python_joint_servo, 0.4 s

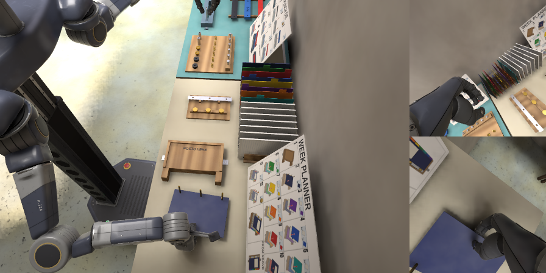R joints 59 56 -85 74 62 -83 107, 497 -277 33, 3 69 -73, -3 -73 -69, 1, tips 16 42 122, 23 58 124, 9 56 125, -10 40 59, -21 40 54. L joints 77 88 -48 95 81 -97 14, 455 401 415, 0 0 -100, -100 0 0, 12, tips 15 -33 124, 23 -61 126, 7 -60 125, -10 -40 66, -21 -39 60. Torso joints 627. Base. Camera 611 -491 956, -12 54 -84, 99 15 -5
right.servo_j([1.022, 0.969, -1.476, 1.291, 1.073, -1.454, 1.871])
right.gripper.move(0.001)
right.move_thumb(0.016, 0.042, 0.122)
right.move_index(0.023, 0.058, 0.124)
right.move_middle(0.009, 0.056, 0.125)
right.move_ring(-0.010, 0.040, 0.059)
right.move_little(-0.021, 0.040, 0.054)
left.servo_j([1.340, 1.530, -0.833, 1.663, 1.410, -1.686, 0.236])
left.gripper.move(0.012)
left.move_thumb(0.015, -0.033, 0.124)
left.move_index(0.023, -0.061, 0.126)
left.move_middle(0.007, -0.060, 0.125)
left.move_ring(-0.010, -0.040, 0.066)
left.move_little(-0.021, -0.039, 0.060)
torso.move(0.627)
base.move(0.000, 0.000, 0.000)

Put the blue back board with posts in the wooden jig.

right.servo_j([1.077, 0.924, -1.376, 1.188, 1.253, -1.446, 1.655])
right.gripper.move(0.000)
right.move_thumb(0.018, 0.063, 0.113)
right.move_index(0.022, 0.051, 0.121)
right.move_middle(0.005, 0.041, 0.117)
right.move_ring(-0.010, 0.041, 0.057)
right.move_little(-0.021, 0.041, 0.051)
left.servo_j([1.341, 1.528, -0.834, 1.665, 1.409, -1.685, 0.236])
left.move_index(0.024, -0.061, 0.125)
left.move_ring(-0.010, -0.041, 0.066)
left.move_little(-0.021, -0.039, 0.059)
torso.move(0.628)
